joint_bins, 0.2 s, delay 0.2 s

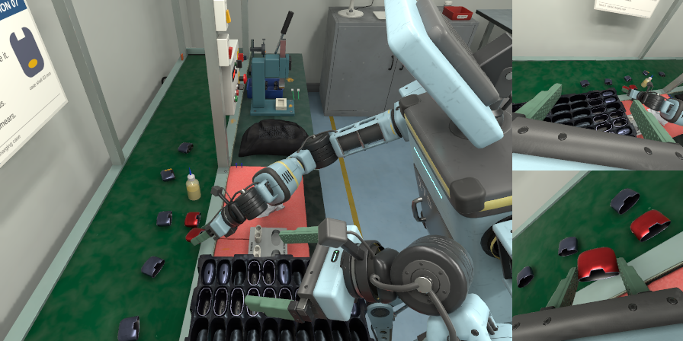R joints 78 15 -69 74 13 -62 -95, 694 -86 78, 75 0 -66, -24 -93 -28, 61. L joints 84 69 -24 133 75 -76 -145, 478 277 452, 80 -34 -50, -38 -92 1, 110. Torso joints 438. Base. Camera 482 557 864, 5 -77 -64, -100 -5 -2

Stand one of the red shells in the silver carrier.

112 125 148 153 118 103 178 134 128 128 128 128 128 128 128 255 128 128 128 128
